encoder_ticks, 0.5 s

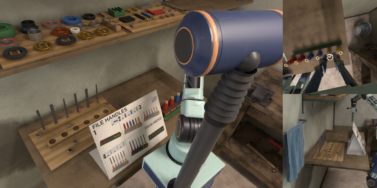R joints 39 52 -25 62 20 71 -70, 422 -496 204, -1 0 -100, 14 -99 -1, 24. Torso joints 418. Base. Camera -199 480 942, 57 -50 -65, -60 -80 9
2493,2638,1765,2749,2278,2855,1247,24,418,0,0,2048

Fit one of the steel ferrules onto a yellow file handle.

2572,2746,1779,2602,2291,2887,1245,0,418,0,0,2048
